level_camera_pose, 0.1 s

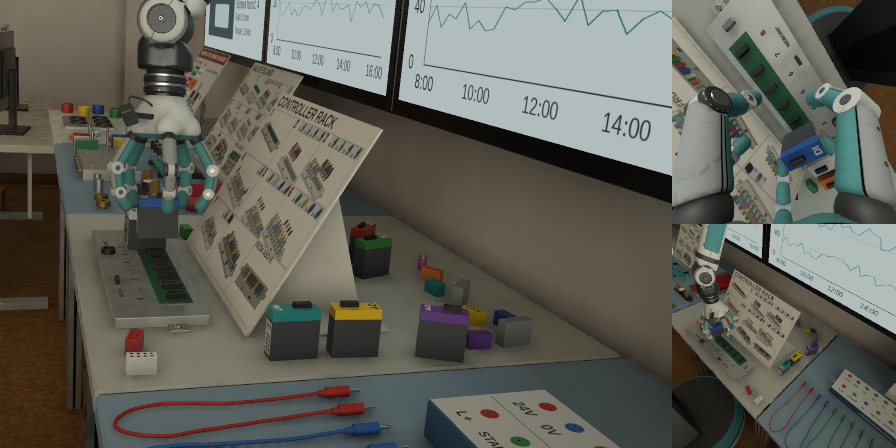R -226 265 1131, 5 99 -15, -33 16 93, 94, tips 0 -54 147, 51 -16 146, 34 44 147, -34 44 147, -51 -16 146. Base. Camera 1160, 2 24 97, 100 -9 0
R444566533505599485467516593094t500500500i500500500m500500500r500500500l500500500 B500500500

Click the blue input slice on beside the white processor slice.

R441569537506598483465518592078m473497495r527496495
